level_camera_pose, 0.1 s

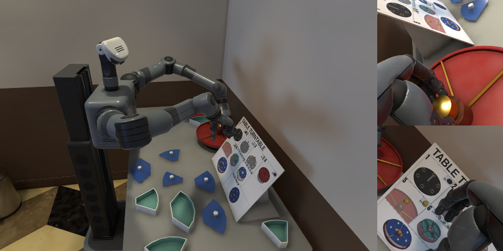R 159 589 911, 0 100 0, 91 0 42, 56, tips 17 11 124, 27 83 125, 6 83 125, -13 40 66. L 213 732 1250, 0 100 1, -29 -1 96, 25, tips 17 -21 123, 25 -65 125, 6 -62 124, -14 -43 56. Base. Camera 841, 1 51 86, 100 -2 0
R540647478500600500591500542056t500500500i500500500m500500500r500500500 L553683562500600501471499596025t500500500i500500500m500500500r500500500 B500500500

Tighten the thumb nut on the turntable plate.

Ri500501500r500501499 L553683562499600501516499599011t503484496i499509497m500505499
